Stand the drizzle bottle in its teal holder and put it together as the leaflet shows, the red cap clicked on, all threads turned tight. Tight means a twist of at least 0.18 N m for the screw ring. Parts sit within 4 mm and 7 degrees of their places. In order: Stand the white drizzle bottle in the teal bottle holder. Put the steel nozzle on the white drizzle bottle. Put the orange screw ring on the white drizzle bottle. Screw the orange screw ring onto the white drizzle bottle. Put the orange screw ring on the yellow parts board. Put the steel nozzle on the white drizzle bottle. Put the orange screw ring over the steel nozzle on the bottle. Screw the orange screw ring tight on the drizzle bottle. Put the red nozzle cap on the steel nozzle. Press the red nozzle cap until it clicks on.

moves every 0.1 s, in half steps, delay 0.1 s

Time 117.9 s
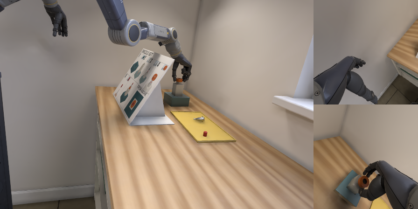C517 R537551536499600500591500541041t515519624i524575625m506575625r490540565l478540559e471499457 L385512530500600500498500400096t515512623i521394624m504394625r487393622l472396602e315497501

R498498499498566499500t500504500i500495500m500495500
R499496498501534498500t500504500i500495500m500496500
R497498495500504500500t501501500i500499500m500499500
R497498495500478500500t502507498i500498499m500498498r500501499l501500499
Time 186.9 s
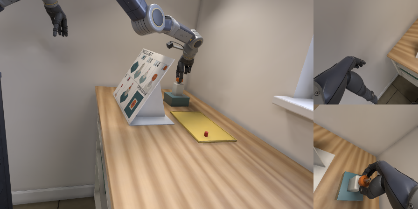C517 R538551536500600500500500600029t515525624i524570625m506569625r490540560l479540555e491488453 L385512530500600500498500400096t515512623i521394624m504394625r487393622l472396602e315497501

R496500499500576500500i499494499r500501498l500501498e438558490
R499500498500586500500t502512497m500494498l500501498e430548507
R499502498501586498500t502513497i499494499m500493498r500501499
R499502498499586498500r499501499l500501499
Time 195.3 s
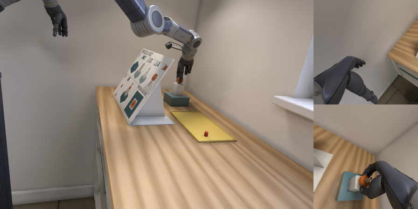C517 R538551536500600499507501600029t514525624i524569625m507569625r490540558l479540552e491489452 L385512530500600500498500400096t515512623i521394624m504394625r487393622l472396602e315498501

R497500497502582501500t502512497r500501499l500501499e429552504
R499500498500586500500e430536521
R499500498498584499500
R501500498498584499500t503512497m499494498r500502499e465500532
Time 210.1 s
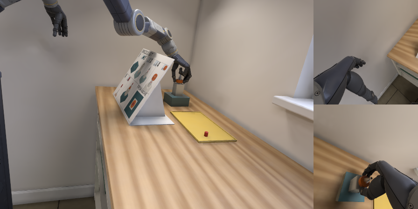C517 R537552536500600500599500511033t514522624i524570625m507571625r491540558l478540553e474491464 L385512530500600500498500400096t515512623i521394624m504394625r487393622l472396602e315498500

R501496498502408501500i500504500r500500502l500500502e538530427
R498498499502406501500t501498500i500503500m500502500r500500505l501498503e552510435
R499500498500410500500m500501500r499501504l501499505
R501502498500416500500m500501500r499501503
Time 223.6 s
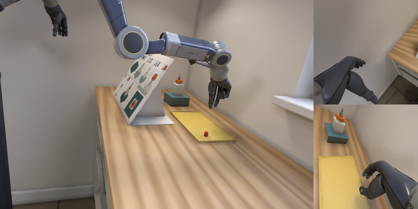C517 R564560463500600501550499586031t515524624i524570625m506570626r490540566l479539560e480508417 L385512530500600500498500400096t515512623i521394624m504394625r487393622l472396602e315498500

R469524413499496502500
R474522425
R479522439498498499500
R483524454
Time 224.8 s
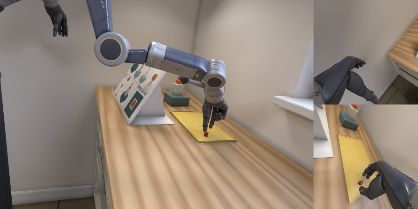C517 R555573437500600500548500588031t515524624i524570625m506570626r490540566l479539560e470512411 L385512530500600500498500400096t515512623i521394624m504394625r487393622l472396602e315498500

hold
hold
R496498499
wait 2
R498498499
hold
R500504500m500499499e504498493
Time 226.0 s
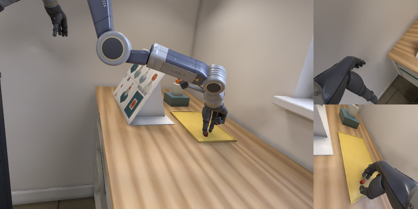C517 R556578437500600500548500588027t515526624i524569625m506568625r490540566l479539559e471512410 L385512530500600500498500400096t515512623i521394624m504394625r487393622l472396602e315498500

R498510499t499500500i500499500m500499500r500500501l500500501
Rt500501500i500499500m500499500r500500501l501500501
Rt500495502i501501501m500501501r500500502
Rt500502501i500497501m500496501
Rt500503500i500496500
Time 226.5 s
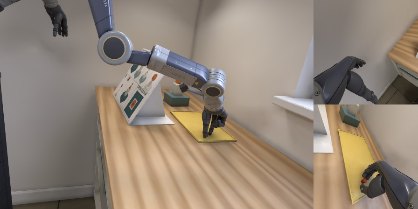C517 R556580437500600500548500588022t515529624i524566625m506566625r490540566l479539560e472512410 L385512530500600500498500400096t515512623i521394624m504394625r487393622l472396602e315498500

Rt500505500i500494500m500494500
Rt500505500i500494500m500494500
Ri500495500m500494500
Rt500504500i500494500m500494500
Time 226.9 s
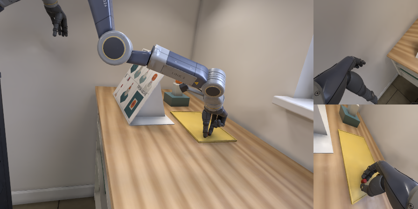C517 R556580437500600500548500588012t515533624i524561626m506560626r490540566l479539560e472512410 L385512530500600500498500400096t515512623i521394624m504394625r487393622l472396602e315498500

Ri500494500m500494500
Rt500502499i500498499m500498499
Rt501508497i499497498m500497498r500500499l500500499
Rt501515495i498496497m500496496r500500497l500500497
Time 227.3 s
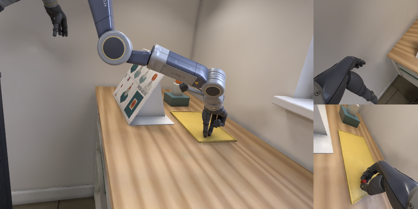C517 R556579437500600500548500588007t515533625i524556626m506555626r490540566l479539560e472512410 L385512530500600500498500400096t515512623i521394624m504394625r487393622l472396602e315498500

Rt502516495i498494498m500494497
Ri499493498m500494497r500500497l501500497
Rr500500497
Rr500500497l501501498
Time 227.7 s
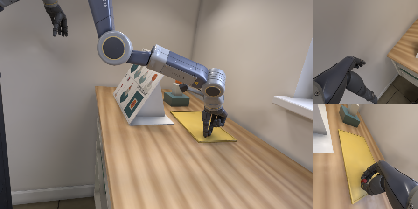C517 R556580437500600500548500588005t515536624i524557626m506555625r490540563l479539557e472512410 L385512530500600500498500400096t515512623i521394624m504394625r487393622l472396602e315498500

Rr500500497l500500498
R499492502
R500472506r500501497l500500498
R506454518
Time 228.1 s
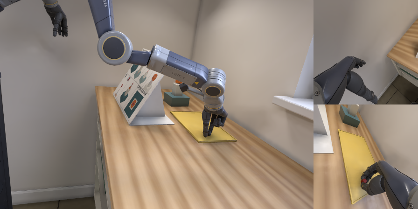C517 R556579437500600500548500588005t515536624i525557626m506555625r490540560l479539554e472512410 L385512530500600500498500400096t515512623i521394624m504394625r487393622l472396602e315498500

R511448538
R516448558500498500500i498492497r500501498l500501499
R522454574502496501500
R527460586502494501500
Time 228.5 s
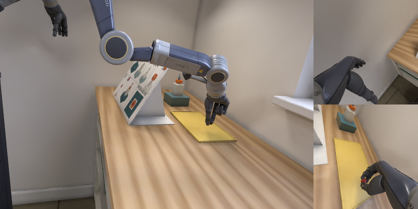C517 R559569445500600500547500588005t515536624i525557626m506555625r490541557l479540552e474511412 L385512530500600500498500400096t515512623i521394624m504394625r487393622l472396602e315498500

R528466590500494500500r499502499l500501499
R526466590500494500500
R524464589501494498500
R524464589501494498500
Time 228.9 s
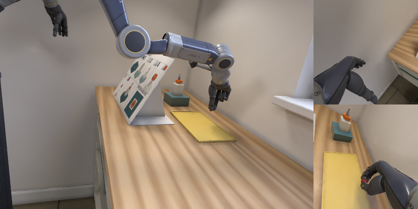C517 R565561465499600500543501590005t515536624i524557626m506555625r490543556l478541551e484506418 L385512530500600500498500400096t515512623i521394624m504394625r487393622l472396602e315498500

R522464590
R511462592502496501500
R495462590501494498500
R477462587501494498500
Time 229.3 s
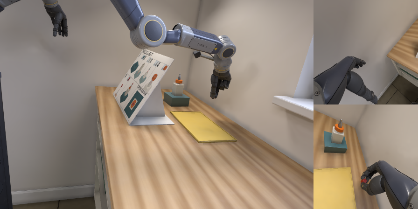C517 R570553486499600500540500592005t515536624i524557626m506555625r490543556l478541551e493497427 L385512530500600500498500400096t515512623i521394624m504394625r487393622l472396602e315498500

R458462582500494500500e499494527
R445462577502494501500e491502520
R438464573502494499500e486506521
R436466572500494500500e486504523
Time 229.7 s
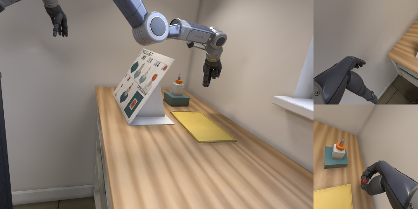C517 R563545505500600500535500594005t515536624i524557626m506555625r490543556l478541551e494496434 L385512530500600500498500400096t515512623i521394624m504394625r487393622l472396602e315498500

R436466572500494500500
R439466569500494500500
R442468565502494501500
R447472561502496501500
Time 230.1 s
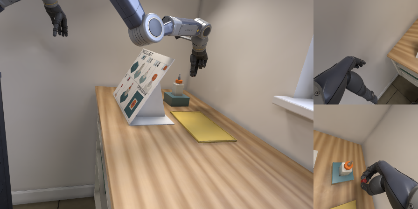C517 R549538521500600500531500595005t515536624i524557626m506555625r490543556l478541551e491496439 L385512530500600500498500400096t515512623i521394624m504394625r487393622l472396602e315498500

R451478551500498500500
R461488539500498500500
R474502528
R483510516
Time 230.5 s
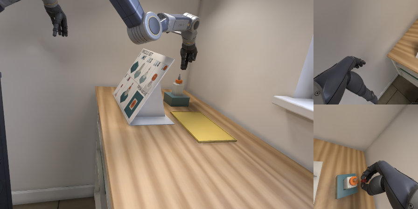C517 R538534533500600500529500596005t515536624i524557626m506555625r490543556l478541551e489495445 L385512530500600500498500400096t515512623i521394624m504394625r487393622l472396602e315498500

R493512504
R498512499
R499508498
R499504498
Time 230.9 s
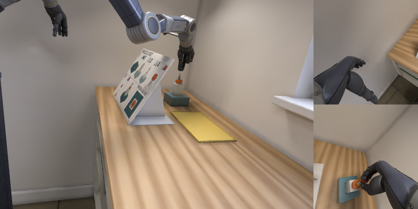C517 R537537535500600500528500596005t515536624i524557626m506555625r490543556l478541551e488495446 L385512530500600500498500400096t515512623i521394624m504394625r487393622l472396602e315498500

hold
hold
R502502499497500505500
R504506499496500509500
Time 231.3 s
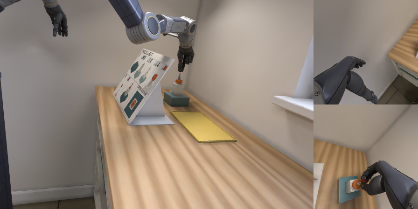C517 R537537535500600500528500596005t515536624i524557626m506555625r490543556l478541551e488495446 L385512530500600500498500400096t515512623i521394624m504394625r487393622l472396602e315498500

R502506501497500505500
R498510499
R498510499
R499510498
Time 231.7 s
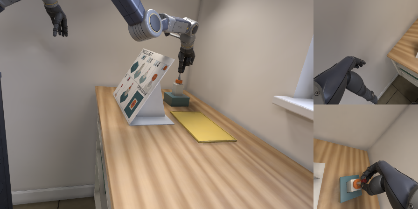C517 R537539536496600497528504596005t515536624i524557626m506555625r490543556l478541551e489493448 L385512530500600500498500400096t515512623i521394624m504394625r487393622l472396602e315498500

R499508498
R497506497
hold
R499502498
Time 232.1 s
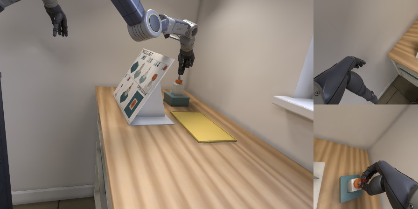C517 R537541536496600498528503596005t515536624i524557626m506555625r490543556l478541551e489493448 L385512530500600500498500400096t515512623i521394624m504394625r487393622l472396602e315498500

Rt503513496
hold
Rt502510497i498494498m500496499
Rt500504499i499498499m500499500
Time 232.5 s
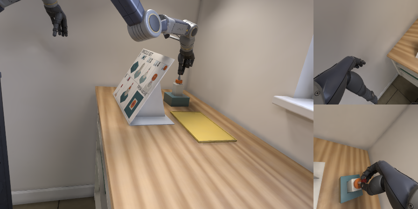C517 R537542536496600498528503596005t516536624i524557626m506555625r490543556l478541551e489493448 L385512530500600500498500400096t515512623i521394624m504394625r487393622l472396602e315498500

Rt499499500i500501500m500501500
Rt499498500i500502500m500503500
Rt499497500i500503500m500504500
Rt500496500i500504500m500505500
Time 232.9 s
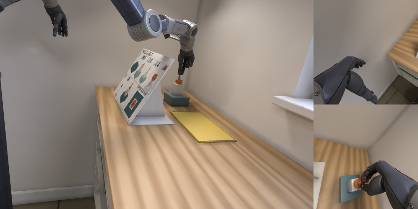C517 R537542536496600498528504596008t516534624i524559626m506556625r490543556l478541551e489493448 L385512530500600500498500400096t515512623i521394624m504394625r487393622l472396602e315498500

Rt500495500i500506500m500508500r500498504l500500503
Rt500497500i500504500m500506500r500499504l500499503
Rr500498507l501498506
Rr500499504l501499503
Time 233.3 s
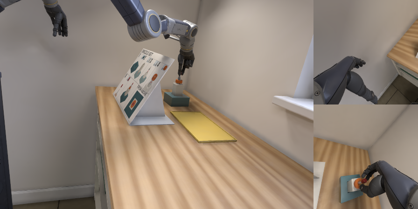C517 R537542536496600497528504596020t515529624i524565626m506564625r490542559l478541553e489493448 L385512530500600500498500400096t515512623i521394624m504394625r487393622l472396602e315498500

R499496498t500496500i499503500m500503500r500501503l500500503
R499490498t500495500i499504500m500504500r500500502l500500502
R499482498502498501500r500499503
R499480496512488501500
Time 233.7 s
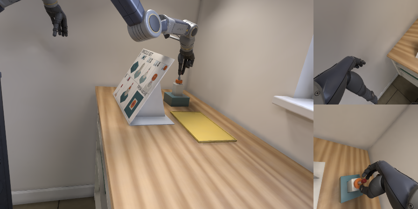C517 R537541536496600497528504596026t515526624i524567626m506568625r490541563l478540558e489493448 L385512530500600500498500400096t515512623i521394624m504394625r487393622l472396602e315498500

R500484494522478502500l501500501
R501488490526476503500
R502488492527474501500
R502488492527474501500
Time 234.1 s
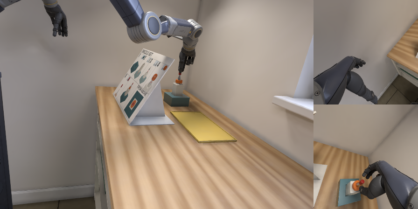C517 R537538535494599511515490598029t515524624i523569626m506569625r490540566l479540559e489495445 L385512530500600500498500400096t515512623i521394624m504394625r487393622l472396602e315498500

R500488492526474503500l500499501
R500488492526474503500
R502488494527476501500
R501492496516484500500
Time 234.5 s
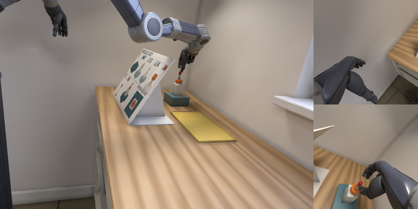C517 R538535535488594531494468595029t515524624i523569626m506569625r490540566l479539560e491494444 L385512530500600500498500400096t515512623i521394624m504394625r487393622l472396602e315498500

hold
hold
hold
hold
R497498497
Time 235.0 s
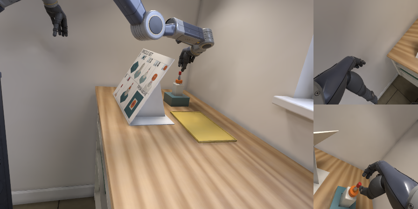C517 R538534535487593535489464593029t515524624i523569626m506569625r490540566l478539560e491493445 L385512530500600500498500400096t515512623i521394624m504394625r487393622l472396602e315498500

R497500495
hold
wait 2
Rt504502500i501505500m500501500
Rt527513498i502519501m500513503r500500505l500500501
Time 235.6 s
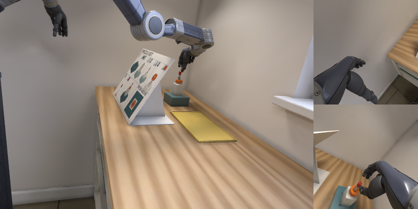C517 R538535534487593535489464593029t515524624i523569626m506569625r490540566l478539560e491493444 L385512530500600500498500400096t515512623i521394624m504394625r487393622l472396602e315498500

Rt546534486i503546492m500542502r499509535l500501514
Rt545551469i502560477m499560493r494551554l492523540
Rt520559458i501547475m498564475r493595529l481566535
Rt494548462i500526481r494586498l480576510
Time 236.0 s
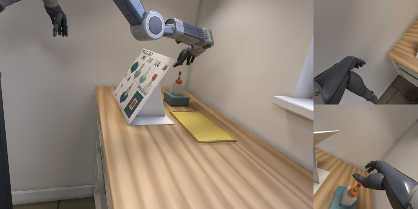C517 R538535534487593535489464593043t569566603i527626612m506623624r487570618l476550593e491493445 L385512530500600500498500400096t515512623i521394624m504394625r487393622l472396602e315498500

Rt485527479i500511490r498547482l489556484
Rt492507495i499501500m499503496r500513491l498522486
Rt498494506i493478518m499478515r501494504l501505495
Rt495479512i490445529m499431519r502455516l503480513
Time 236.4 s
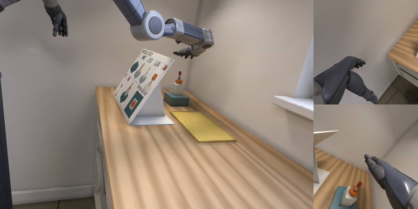C517 R538535534487593535489464593029t559602575i526642599m505651605r483638604l459620588e491493445 L385512530500600500498500400096t515512623i521394624m504394625r487393622l472396602e315498500

Rt484466512i493421521m501403486r505414496l511439511
Rt472458502i498435507m502424457r506418458l516425481
Rt472463496i500464498m502466457r505455447l513446461
Rt480476493m501493480l509482464
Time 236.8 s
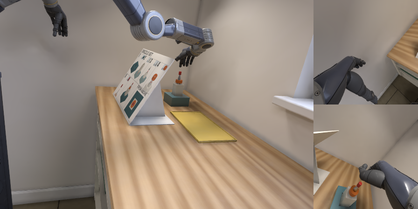C517 R538535534487593535489464593000t542569588i517564628m505550598r488550600l469557597e491493445 L385512530500600500498500400096t515512623i521394624m504394625r487393622l472396602e315498500

Rt492491495i500498499m501498493
Rt497498498i500497499m500500495l501500494
R498506499t499499499i500496499
R498520499
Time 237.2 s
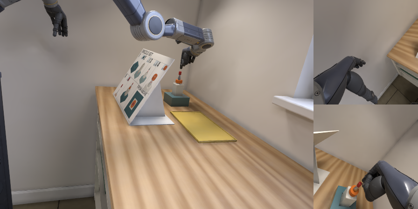C517 R538535534487593535489464593000t523546581i517550625m506543576r490541566l478538561e491493445 L385512530500600500498500400096t515512623i521394624m504394625r487393622l472396602e315498500

R498526499t499499499
R496526499t499499499
R497526497
R497532497t499500500
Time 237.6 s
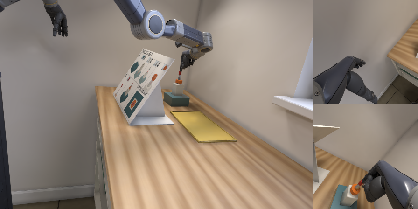C517 R538538535487592536490463592000t522544580i517548625m506544574r490541566l478538560e491492446 L385512530500600500498500400096t515512623i521394624m504394625r487393622l472396602e315498500

R497538497
R495542497i500497499
R495548495
R495552495i501497499
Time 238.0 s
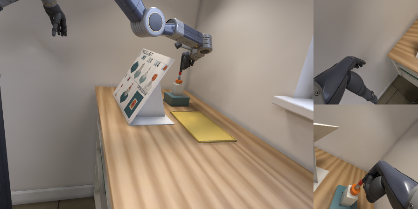C517 R538539535487592537490461592000t521544580i517550625m506544574r490541566l478538560e492491447 L384512530501600500498500400096t515512623i521394624m504394625r487393622l472396602e315498500

R493554494i501496499
hold
R493554494i500495498
hold
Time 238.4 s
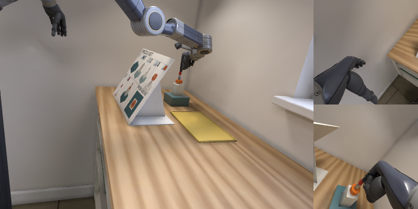C517 R538539535487591538490460591000t521544580i517550625m506544574r490541566l478538560e492490447 L384512529501600500498500400096t515512623i521394624m504394625r487393622l472396602e315498500

Ri501495498
hold
R494558492
R492564490
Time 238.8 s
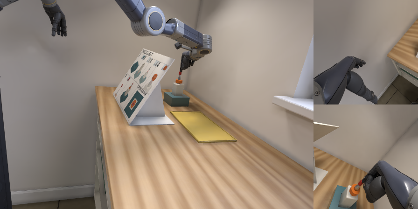C517 R538539536487592538490460591000t521544580i517548624m506544574r490541566l478538560e493490447 L384512530501600500498500400096t515512623i521394624m504394625r487393622l472396602e315498500

R492566490i500497499
hold
Ri500497499
hold
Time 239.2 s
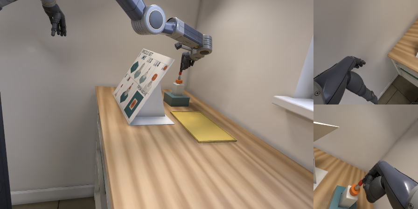C517 R538539536487591539490460591000t521544580i517548625m506544574r490541566l478538560e493489448 L383512529501600500498500400096t515512623i521394624m504394625r487393622l472396602e315498501

R492566492
hold
hold
R492570492
R492574492
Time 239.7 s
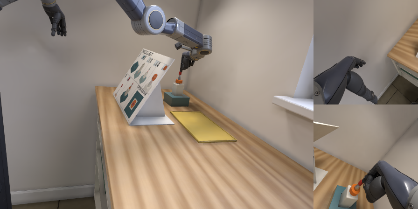C517 R538539536487591539490460591000t521544580i517549625m506544574r490541566l478538560e493489448 L384512529501600500498500400096t515512623i521394624m504394625r487393622l472396602e315498501

hold
hold
hold
hold
